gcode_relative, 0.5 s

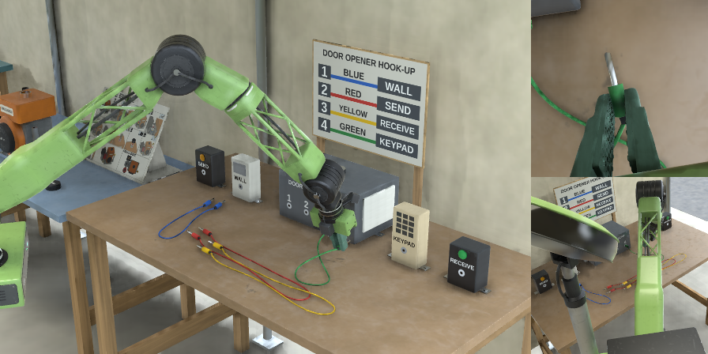R 1013 -130 844, 28 25 -93, 64 -77 -1, 12. Base. Camera 387 -2067 1880, 20 90 -38, 98 -22 -2

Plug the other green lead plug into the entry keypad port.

G91 G1 X39.4 Y-9.7 Z-1.3 A0.1 B0.1 C-6.5 S0.1
